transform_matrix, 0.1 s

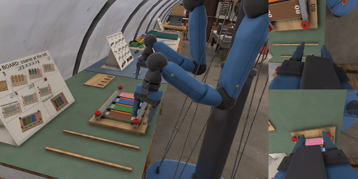R 290 -284 120, 9 -3 -100, -86 51 -9, 60. L 439 151 120, 13 -3 -99, -68 73 -11, 59. Base. Camera 713 822 530, -30 -87 -38, -95 29 9
right matrix: -0.510 -0.856 0.091 0.290 -0.860 0.509 -0.029 -0.284 -0.022 -0.093 -0.995 0.120; gripper: 0.060
left matrix: -0.723 -0.678 0.134 0.439 -0.687 0.727 -0.026 0.151 -0.080 -0.111 -0.991 0.120; gripper: 0.059
base: 0.000 0.000 0.000

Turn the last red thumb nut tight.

right matrix: -0.670 -0.733 0.117 0.313 -0.742 0.667 -0.067 -0.341 -0.029 -0.132 -0.991 0.120; gripper: 0.063
left matrix: -0.512 -0.845 0.153 0.441 -0.855 0.518 0.002 0.207 -0.081 -0.129 -0.988 0.120; gripper: 0.063
